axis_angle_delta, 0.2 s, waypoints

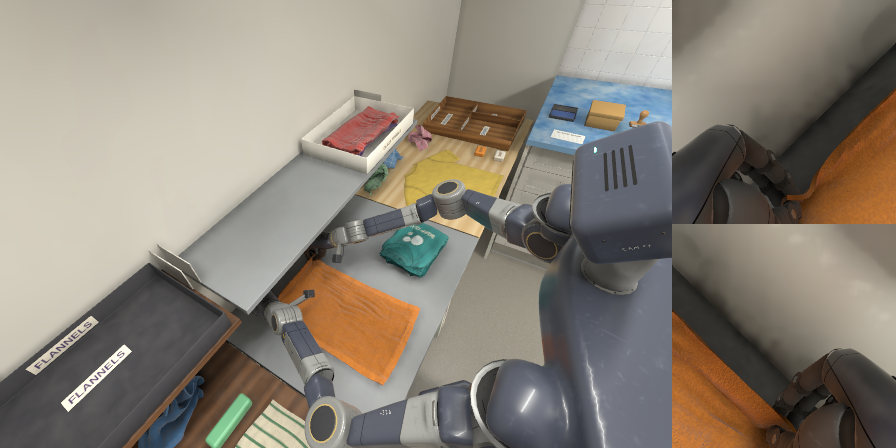R 732 -123 40, 28 7 -96, 92 25 29, 1, tips 16 40 123, 21 57 125, 4 56 124, -13 52 122, -28 54 109. L 734 119 41, 28 -8 -96, -92 25 -29, 0, tips 16 -41 123, 21 -55 125, 4 -56 125, -13 -51 122, -28 -53 109. Base. Camera 186 433 978, 43 -56 -71, -84 -54 -8

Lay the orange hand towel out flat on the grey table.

right position: 0.2 0.0 -0.5; rotation: 0.01 1.00 0.01 1.0; gripper: 0.0; thumb: 0.1 1.0 -0.4; index: 0.0 -0.7 -0.3; middle: 0.0 -0.1 0.0; ring: 0.0 0.0 0.0; little: 0.0 0.0 0.0
left position: 0.2 0.0 -0.5; rotation: 0.58 0.81 -0.01 0.8; thumb: 0.0 -1.0 -0.4; index: 0.0 0.7 -0.2; middle: -0.1 0.2 -0.1; ring: 0.0 0.0 0.0; little: 0.0 -0.1 0.0
base: 0.0 0.0 0.0
